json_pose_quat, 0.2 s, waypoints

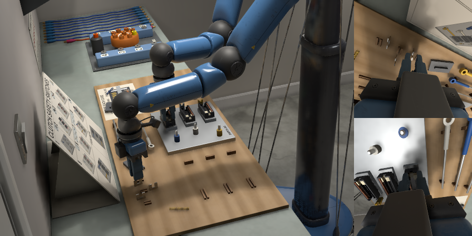R 477 57 77, 0 0 -100, 100 1 -1, 20. L 639 310 56, 0 0 -100, 26 -97 0, 14. Base. Camera 754 1454 890, -19 -84 -50, -96 26 -8
{"right": {"position": [0.477, 0.057, 0.077], "rotation": [0.000, -0.704, -0.710, 0.003], "gripper": 0.020}, "left": {"position": [0.639, 0.310, 0.056], "rotation": [0.002, -0.992, -0.129, 0.000], "gripper": 0.014}, "base": [0.000, 0.000, 0.000]}

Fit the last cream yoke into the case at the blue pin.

{"right": {"position": [0.477, 0.056, 0.074], "gripper": 0.016}}
